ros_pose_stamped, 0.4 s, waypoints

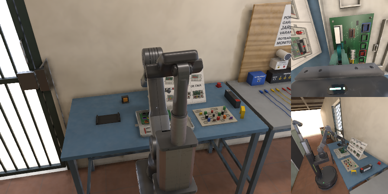R 544 -66 867, 0 1 -100, -100 -1 0, 11. Base. Camera -721 185 1771, 84 -12 -53, -16 -99 -3
pose: {position: {x: 0.5441, y: -0.0657, z: 0.8674}, orientation: {x: -0.709, y: 0.705, z: 0.004, w: 0.006}}
gripper: {position: 0.0107}
base: {forward: 0.0000, left: 0.0000, turn_left: 0.000}

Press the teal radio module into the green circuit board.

pose: {position: {x: 0.5440, y: -0.0662, z: 0.8690}, orientation: {x: -0.709, y: 0.705, z: 0.005, w: 0.006}}
gripper: {position: 0.0237}
base: {forward: 0.0000, left: -0.0002, turn_left: 0.000}
